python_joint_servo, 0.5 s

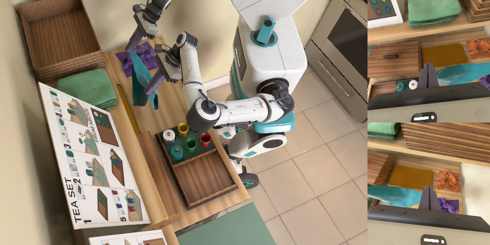R joints 126 41 -119 104 89 -51 46, 591 -143 271, 58 22 -78, 35 -94 0, 2. L joints 111 20 -92 110 -107 100 -74, 507 86 272, 59 21 -78, 34 -94 0, 2. Torso joints 289. Base. Camera 435 778 1230, -5 -49 -87, -100 6 3
right.servo_j([2.207, 0.716, -2.073, 1.823, 1.547, -0.886, 0.795])
right.gripper.move(0.002)
left.servo_j([1.931, 0.355, -1.614, 1.913, -1.871, 1.743, -1.294])
left.gripper.move(0.002)
torso.move(0.289)
base.move(0.000, 0.000, 0.000)

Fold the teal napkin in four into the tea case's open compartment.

right.servo_j([2.203, 0.722, -2.073, 1.818, 1.560, -0.894, 0.775])
right.gripper.move(0.003)
left.servo_j([1.927, 0.364, -1.612, 1.919, -1.862, 1.743, -1.294])
